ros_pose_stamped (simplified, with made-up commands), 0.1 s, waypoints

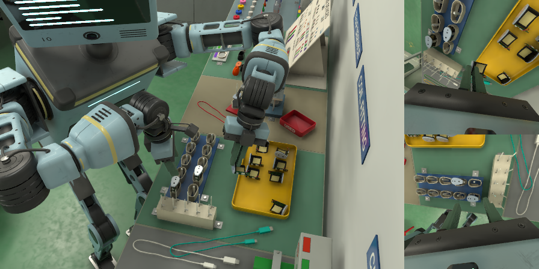R 413 8 945, 6 25 -97, 76 -64 -12, 52. L 511 145 928, -1 -30 -95, 66 71 -23, 6. Base. Camera 1005 -441 1720, -54 50 -67, 68 73 0
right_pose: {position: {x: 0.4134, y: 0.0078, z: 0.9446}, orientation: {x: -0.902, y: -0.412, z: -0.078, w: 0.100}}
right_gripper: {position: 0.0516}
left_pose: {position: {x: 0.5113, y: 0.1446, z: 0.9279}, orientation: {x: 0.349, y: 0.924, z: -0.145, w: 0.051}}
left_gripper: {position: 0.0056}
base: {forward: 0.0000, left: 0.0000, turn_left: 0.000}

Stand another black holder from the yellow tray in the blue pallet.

right_pose: {position: {x: 0.4376, y: -0.0100, z: 0.9977}, orientation: {x: -0.820, y: -0.516, z: -0.175, w: 0.177}}
left_pose: {position: {x: 0.4976, y: 0.0925, z: 0.9672}, orientation: {x: 0.211, y: 0.934, z: -0.279, w: 0.067}}
left_gripper: {position: 0.0004}
base: {forward: -0.0001, left: -0.0006, turn_left: 0.000}
